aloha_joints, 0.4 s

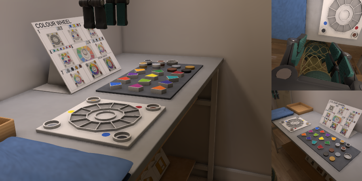R joints 152 6 54 111 -30 -60 67, 529 142 303, 0 0 -100, -1 -100 0, 57. Torso joints 552. Camera 143 639 343, 52 -80 -30, -85 -53 -3
[2.647, 0.100, 0.944, 1.930, -0.529, -1.044, 1.162, 0.51, 0.552]

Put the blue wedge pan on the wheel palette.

[2.635, 0.210, 0.813, 1.918, -0.574, -1.076, 1.151, 0.52, 0.553]
